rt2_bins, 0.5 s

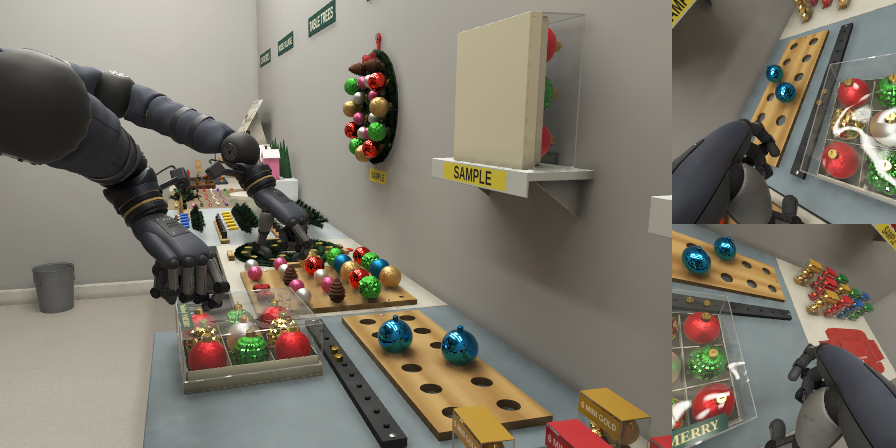R 483 -46 119, -3 2 -100, 79 -61 -4, 30, tips 16 16 107, 16 78 107, 7 44 74, -10 41 65, -21 39 59. L 637 208 119, -3 3 -100, -79 61 4, 30, tips 16 -16 107, 16 -78 108, 6 -43 74, -10 -41 65, -22 -39 59. Base. Camera 540 -840 377, 18 97 -18, 98 -19 0

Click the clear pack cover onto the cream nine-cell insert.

0 128 127 129 128 128 128 175 128 128 128 128 128 128 128 128 128 128 127 128 128 128 128 128 129 129 128 128 128 175 128 128 128 128 128 128 128 128 129 128 129 128 128 128 128 128 128 128
